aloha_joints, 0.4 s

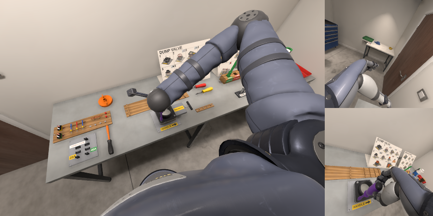R joints 97 31 -120 132 48 -98 145, 433 -153 1130, 10 0 -100, 79 -61 8, 20, tips 15 29 124, 23 66 125, 6 63 125, -11 43 56, -22 42 51. L joints -1 139 22 138 -97 102 14, 398 404 1464, 74 40 -54, 48 -88 0, 96, tips 15 12 123, 21 -106 124, 4 -106 125, -13 -107 122, -28 -104 102. Torso joints 918. Base. Head -22 57. Camera 114 -26 1615, 50 -21 -84, -38 -92 0
[-0.024, 2.430, 0.383, 2.413, -1.689, 1.784, 0.246, 1.00, 0.015, 0.012, 0.123, 0.021, -0.106, 0.124, 0.004, -0.106, 0.125, -0.013, -0.107, 0.122, -0.028, -0.104, 0.102, 1.692, 0.544, -2.096, 2.297, 0.841, -1.708, 2.523, 0.21, 0.015, 0.029, 0.124, 0.023, 0.066, 0.125, 0.006, 0.063, 0.125, -0.011, 0.043, 0.056, -0.022, 0.042, 0.051, 0.918, 0.000, 0.000, 0.000, -0.390, 1.000]

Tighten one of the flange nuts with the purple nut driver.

[-0.027, 2.424, 0.382, 2.420, -1.693, 1.787, 0.252, 1.00, 0.015, 0.012, 0.123, 0.021, -0.106, 0.124, 0.004, -0.106, 0.125, -0.013, -0.107, 0.122, -0.028, -0.104, 0.102, 1.775, 0.937, -2.239, 2.382, 0.458, -1.002, 1.693, 0.06, 0.020, 0.055, 0.115, 0.020, 0.047, 0.118, 0.006, 0.055, 0.122, -0.010, 0.043, 0.057, -0.022, 0.042, 0.051, 0.920, 0.000, 0.000, 0.000, -0.388, 0.998]
